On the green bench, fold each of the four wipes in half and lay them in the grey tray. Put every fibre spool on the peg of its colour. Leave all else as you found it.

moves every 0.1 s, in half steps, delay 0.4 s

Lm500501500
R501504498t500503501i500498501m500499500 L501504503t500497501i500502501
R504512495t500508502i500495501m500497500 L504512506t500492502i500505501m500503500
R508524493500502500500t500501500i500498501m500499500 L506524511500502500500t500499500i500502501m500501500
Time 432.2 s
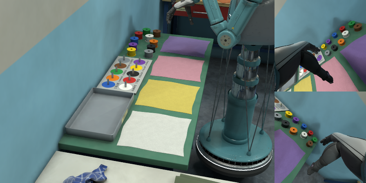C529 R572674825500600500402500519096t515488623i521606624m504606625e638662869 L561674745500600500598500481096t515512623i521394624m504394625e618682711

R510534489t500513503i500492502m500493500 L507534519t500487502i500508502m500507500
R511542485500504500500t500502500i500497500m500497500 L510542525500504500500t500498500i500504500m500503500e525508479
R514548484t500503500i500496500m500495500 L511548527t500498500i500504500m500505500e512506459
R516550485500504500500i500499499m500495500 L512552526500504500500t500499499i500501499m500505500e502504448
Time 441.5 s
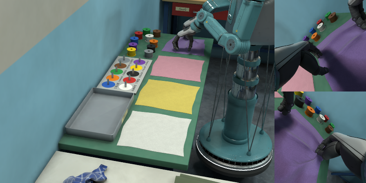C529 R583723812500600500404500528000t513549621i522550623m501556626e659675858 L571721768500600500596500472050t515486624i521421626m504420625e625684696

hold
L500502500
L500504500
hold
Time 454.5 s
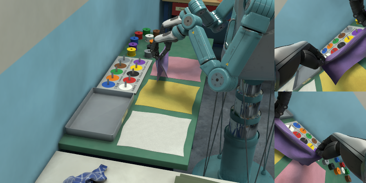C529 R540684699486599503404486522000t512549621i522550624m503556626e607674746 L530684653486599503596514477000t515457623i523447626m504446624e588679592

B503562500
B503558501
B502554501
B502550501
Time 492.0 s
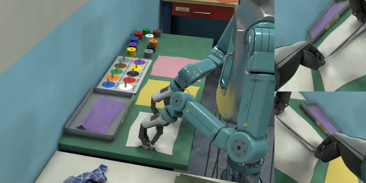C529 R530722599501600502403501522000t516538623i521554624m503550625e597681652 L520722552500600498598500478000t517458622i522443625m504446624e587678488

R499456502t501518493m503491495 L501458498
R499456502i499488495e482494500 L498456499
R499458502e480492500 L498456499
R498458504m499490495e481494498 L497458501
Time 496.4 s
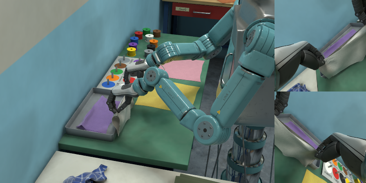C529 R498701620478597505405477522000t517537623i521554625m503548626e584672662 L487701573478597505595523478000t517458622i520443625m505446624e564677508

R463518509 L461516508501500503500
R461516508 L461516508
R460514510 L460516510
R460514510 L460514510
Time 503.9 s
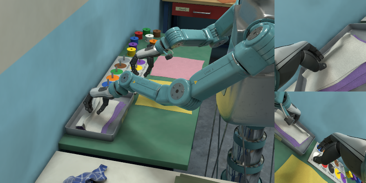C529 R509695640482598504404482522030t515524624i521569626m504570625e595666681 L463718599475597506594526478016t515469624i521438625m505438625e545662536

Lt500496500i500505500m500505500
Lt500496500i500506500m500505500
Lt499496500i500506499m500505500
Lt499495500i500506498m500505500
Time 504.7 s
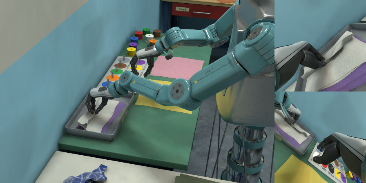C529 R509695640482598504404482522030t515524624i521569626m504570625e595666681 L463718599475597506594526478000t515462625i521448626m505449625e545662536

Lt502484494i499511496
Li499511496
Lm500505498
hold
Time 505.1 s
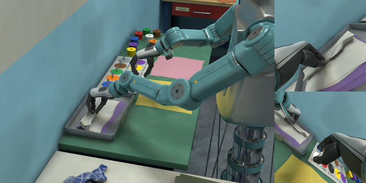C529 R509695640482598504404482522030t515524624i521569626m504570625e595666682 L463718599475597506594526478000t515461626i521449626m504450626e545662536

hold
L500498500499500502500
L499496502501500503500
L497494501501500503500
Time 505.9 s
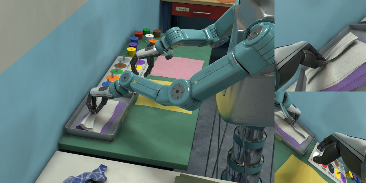C529 R509695640482598504404482522030t515524624i521569626m504570625e595666682 L463717599474596506594527478000t515462626i521451625m504452625e545662536

L497486501501500507500
L497488501501500507500
L497492501
L496494500502500505500
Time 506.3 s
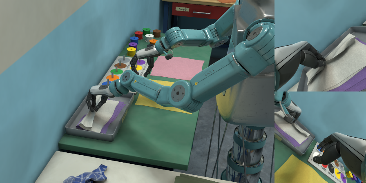C529 R509695640482598504404482522030t515524624i521569626m504570625e595666682 L462715599470595507593531478000t515462626i521451625m504452625e546663534

L495494502501500507500
L496498500501500507500
L495498502501502507500
L495498502502500505500
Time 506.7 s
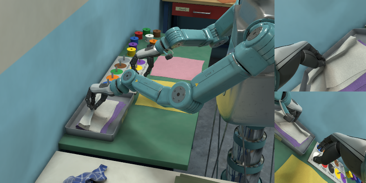C529 R509695640482598504404482522030t515524624i521569626m504570625e595666682 L462712599466594508591535479000t515462626i521451625m504452625e546663533

L495498502502500505500
L496498500502500505500
L496500500502500505500
L496500500500500504500
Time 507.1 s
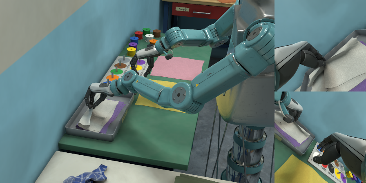C529 R509695640482598504404482522030t515524624i521569626m504570625e595666682 L460712599461592509589540478000t515462626i521451625m504452625e546664533

L497498501
hold
hold
hold
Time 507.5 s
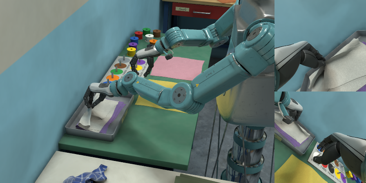C529 R509695640482598504404482522030t515524624i521569626m504570625e595666682 L459711599458590510588543479000t515462626i521451625m504452625e547664534

L500502500
L503504499501500498500
L504506500500500496500
L505506498498500495500
L506506501498500495500
L507508499499500493500
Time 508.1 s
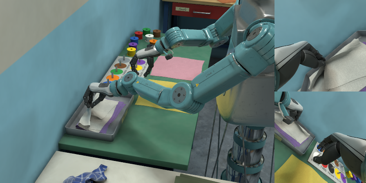C529 R509695640482598504404482522030t515524624i521569626m504570625e595666681 L459711599457590510587544479000t515462626i521451625m504452625e547664534

L507510499499498493500
L507508499499498493500
L507508499499500493500
L505508498499500493500
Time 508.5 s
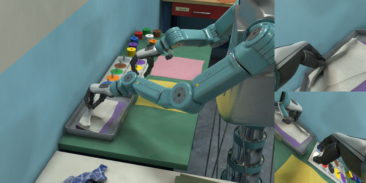C529 R509695640482598504404482522030t515524624i521569626m504570625e595666682 L460712599460591509589541479000t515462626i521451625m504452625e547664534

L505510498499500493500
L504508500498500495500
L505508498498500495500
L505508498497500492500
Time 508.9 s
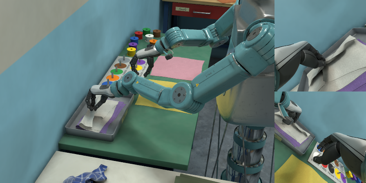C529 R509695640482598504404482522030t515524624i521569626m504570625e595666682 L462714599465593509591536479000t515462626i521451625m504452625e547664534

L505510498497500492500
L504508500498500495500
L503506499500500496500
L502504501
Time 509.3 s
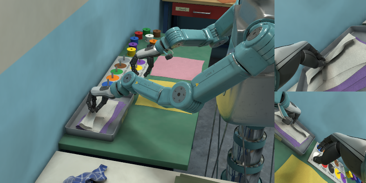C529 R509695640482598504404482522030t515524624i521569626m504570625e595666682 L463716599469595508592532479000t515462626i521451625m504452625e547664534

hold
hold
hold
hold
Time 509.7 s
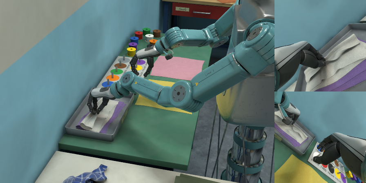C529 R509695640482598504404482522030t515524624i521569626m504570625e595666682 L464718598474596506594527478000t515462626i521451625m504452625e546663535

hold
Lt502484495i499508497m501502498
Lt501493497i499500499m500496499
Lt501503499i500490501m500488500
Lt501508499i500486500m500486500
Lt501509500i500485500
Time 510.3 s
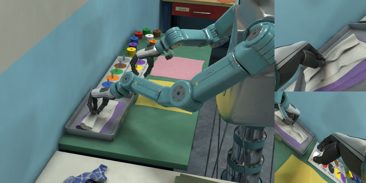C529 R509695640482598504404482522030t515524624i521569626m504570625e595666682 L464718598474596506594527478000t515462626i522451625m504452625e546663535

Lt500506500i500492499
Li500498500
hold
hold
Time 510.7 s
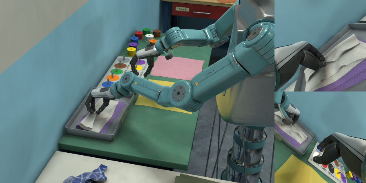C529 R509695640482598504404482522030t515524624i521569626m504570625e595666682 L464718598474596506594527478011t515466624i521441626m504439625e546663535

hold
R498500499 L501492498
R496500498499500497500 L501484498498500499500t500501500i500499500m500499501
R494500499 L501472498
R491500500 L498462499t500502500i500498500m500498500
R486502498 L500458496501500498500e487492481
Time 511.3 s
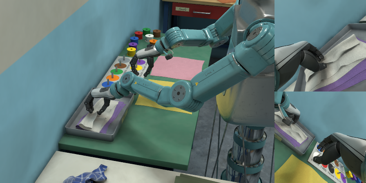C529 R509695640482598504404482522030t515524624i521569626m504570625e595666682 L464718598474596506594527478019t515470624i521436626m504437625e546663535

R479502492 L500458491499500497500t500502500i500498500m500498500
R469502486 L499462479499500497500t500503500i500498500m500497500
R459504483 L500468471500500496500t500502500
R455506479501500503500 L500474467500500496500t500503500i500498500m500497500
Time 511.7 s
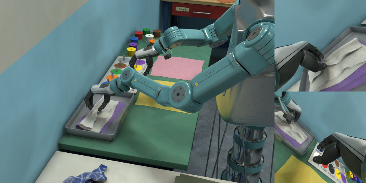C529 R508695640483599504404483522030t515524624i521569626m504570625e594666681 L464713598474596506594526478021t515471624i521435626m504435626e545663533

R455506479 L500478467497500496500i500498500
R456508477 L501484470499500497500
R456506477 L502490472
R456508477501500503500 L500496471499500497500
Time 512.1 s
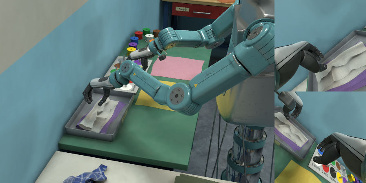C529 R503696638483599504404483523030t515524624i521569626m504570625e589667677 L464705595476597505594525478026t515474624i521433626m504433625e543662527

R454508476 L499496473
R454508476 L499498473
R456508475 L501498474
R460508477499500502500 L501498474
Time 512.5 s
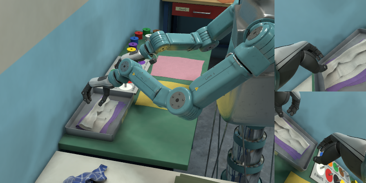C529 R492697633483598504404482522030t515524624i521569626m504570625e582667670 L465701588478597505595522478030t515476624i521431626m504431625e543662521

R465506481 L501498478
R474504485501500503500 L501498485
R483504490 L501498489499500497500
R491502496
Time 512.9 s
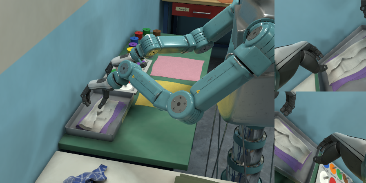C529 R482699628482598505404481522030t515524624i521569626m504570625e575666662 L465700582479598505595521478030t515476624i521431626m504431625e543663516

hold
hold
hold
R500506500499500502500t500499500i500501500m500501500 L498506499501502503500t500501500i500499500m500499500
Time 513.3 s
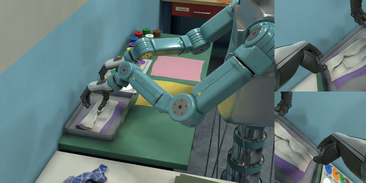C529 R477700624481598505405480522030t515524624i521569626m504570625e571664657 L465700578480598504595521477030t515476624i521431626m504431625e544663513

R498512499500498504500t500498500i500502500m500502500 L498512499502502505500t500502500i500498500m500498500
R499520497501498507500 L498520499501504507500
R497522496501498507500t500498500i500502500m500502500 L499524502503506508500t500502500i500498500m500498500
R497526496502496510500t500498500i500502500m500502500 L499526502505506509500t500503500i500498500m500498500
R500528496502496510500e510508502 L497526501504506511500t500502500
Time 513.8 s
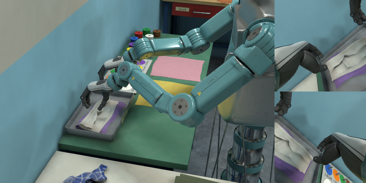C529 R476700624480598505405479522031t515524624i521570626m504570625e571664657 L465700578480598505595521477030t515476624i521431626m504430625e544663513

R500528496502498510500t500497500i500502499m500502500 L498528499502506510500t500503500i500497500m500498500
R497526496502498510500 L498530499502506510500m500498500
R497530496501498507500i500502500m500502500 L499530502503506508500t500502500m500498500
R497530496500498504500 L499532502502504505500
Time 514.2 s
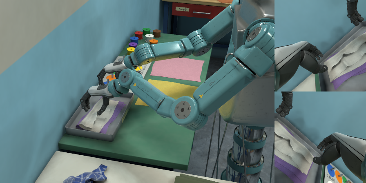C529 R475705623474596505406474520035t515522624i521572626m504572625e573666656 L464705578474596508593527474035t515478624i521428626m504428625e546665512

R496532498 L496530503
R496532498501500503500 L496530503
R496526498 L497526501
R496518498 L497520501
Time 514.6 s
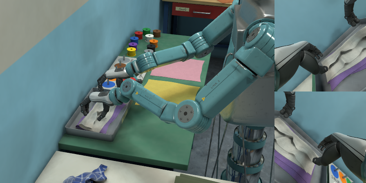C529 R475711623468595506407467518040t514519624i521574625m504574625e575668656 L464711578468594510590533471040t515481624i522425626m504425625e549667511

Le496496500
hold
hold
hold
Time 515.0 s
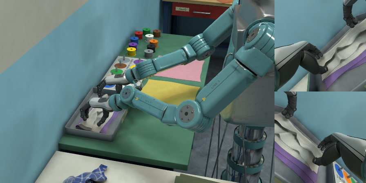C529 R474717622466594506408466518041t514519624i521575626m504575625e575669653 L463717579467594511589534470041t515481624i522425626m504425625e550669514

R497500501t501503500i500497500m500497500 L497500501t500497500i500504500m500503500
R495502502t501506500i500494500m500495500 L496502500t500494500i500506500m500505500
Rm500495500 L493502501i500506500m500505500
R496502500t500505500i500494500m500495500 L493500501t500495500i500507500m500505500
R495500502t500504500i500494500m500495500 L495500502t500496500i500507500m500505500
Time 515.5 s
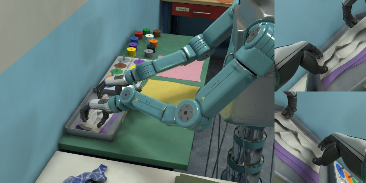C529 R473718622466594506408466518041t515519624i521575626m504575625e575669652 L463718579467594511589534470041t515481624i522425626m504425625e549668514

R493500501t500504500i500494500m500495500 L496502500t500496500i500507500m500505500
R493500501t500504500i500494500m500495500 L496502500t500496500i500507500m500505500
R496502500t500504500i500494500m500495500 L495500502t500496500i500507500m500505500
R496502500t500504500i500494500m500495500 L495500502t500496500i500507500m500506500
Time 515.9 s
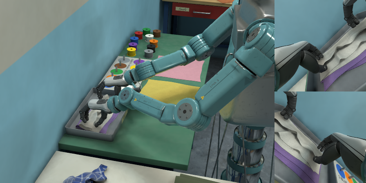C529 R473719622466594506408466518029t515525624i521569626m504570625e574669652 L462719579467594511589534470029t515475624i521432626m504431625e549668515

R495500502t500504500i500494500m500495500 L496502500t500495500i500507499m500506500
Rt500505500i500494500m500495500 L496502500t500495500i500507499m500506500
R499502502t499505500i500493500m500495500 Lt500495500i500506499m500506500
R500504500t499505500i500493499m500494500 Lt500495500i500505499m500506500
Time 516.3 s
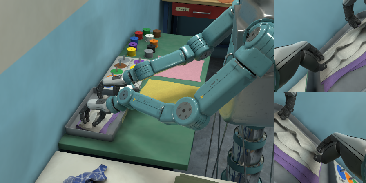C529 R471719623466594506408466518018t516530624i521561626m504563625e573669651 L461719579467594511589534470017t515471624i522441626m504437626e548667516

Rt500506500i500492498m500494500 Lt500495500m500506500
Rt500506499m500494499 L500502500t500494500i499504499m500506500
Rt500508499m500494499 Lt500493499m500506499
Rt501507498m500498499 Lt500493498m500503498
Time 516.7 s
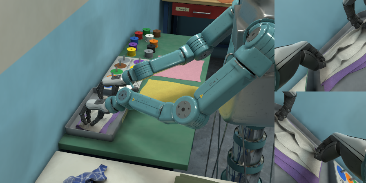C529 R471719623466594506408466518006t515534625i521554626m504557626e573668651 L460719579467594511589534470003t515465625i522449625m504444626e548667516

Rt501513496i498492497m501496498 L500500500t501486495i499509496m501505497
Rt502519493i498488495m501494496 Lt502480493i498513495m501507496
Rt502521493i498487495m501493497 Lt502479492i498514494
hold
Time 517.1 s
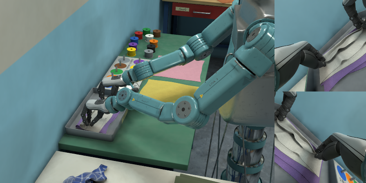C529 R471719623466594506408466518000t515536626i522550626m504551626e573668650 L460719579467594511589535470000t515464626i522449626m504450627e548667517

Lt502479493
hold
R499500502 L498498499
R498496504 L498494499
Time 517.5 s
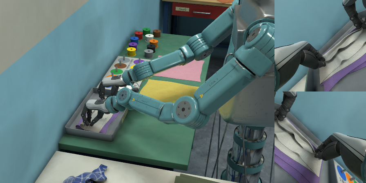C529 R471719623466594506408466518000t515537625i522549625m504551626e573668650 L460719579467594511589534470000t515463625i521449626m504451626e548667517

R496492503 L498490499
R496488503t502521493i498488495m500494497 L496488500500502500500
R496488503i498488495 L496486500
R495488502 L495486497
R493488501t503521492 L495488497501500503500
R492488503501500503500 L492490498
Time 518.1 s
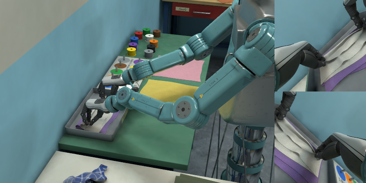C529 R470718623466594506408466518000t514537625i522549625m505549625e572668651 L460718579467594511589534470000t514462625i522449626m504450626e548667516

R491488505 L491492500501500503500
R491490505500500504500 L491490500501500503500
R494492504 L492492498501500503500
R496496503501500503500 L494494499
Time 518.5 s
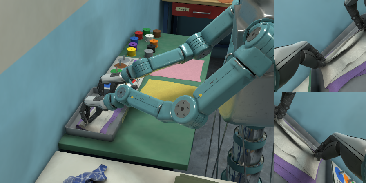C529 R469716624466594506408466518000t514538625i523547625m504549625e572667652 L458715579467594512589535470000t514462625i522449626m504450626e547666515

L496498498499500502500
R499500502
hold
hold
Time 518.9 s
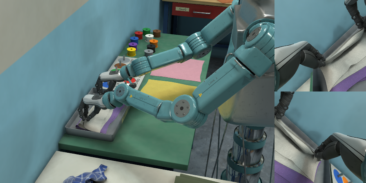C529 R468714624464593506409463518000t514538625i523547625m504549625e571667652 L457713579465593512588537470000t514462625i522449626m504451626e546665515

R500500500
R499500497t503520493 L500500500
Rt502512495i498496498m500501498
Rt501497498i498510501m500512500
Rt501487499i499521501m500515500
Rt501484500i499521500m500515500
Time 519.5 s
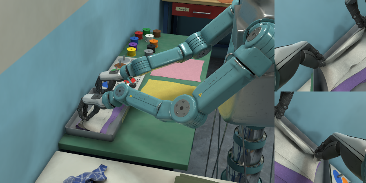C529 R467713624463593507409463517000t514538625i523547625m504549625e571667652 L456713579464593512588538470000t514462625i522449626m504451626e546665515

Ri499515500m500511501
Rt500495501i499505500
Rt500499500
hold
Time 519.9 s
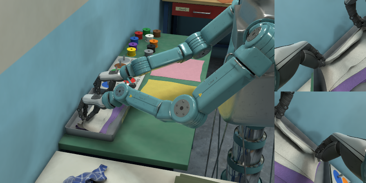C529 R467713624463593507409463518007t515535624i522556626m504559625e571667651 L456713579464593512588538470000t514462625i522449626m504451626e546665515

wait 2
R498494499
R496488498
R496484500
R496484500
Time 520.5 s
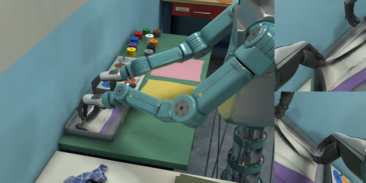C529 R467713624463593507409463517031t515524624i521570626m504570626e571667651 L456713579464593512588538470000t514462625i522449626m504451626e546665515

R497482501e493490510
R498480499
R500482500
R502486501
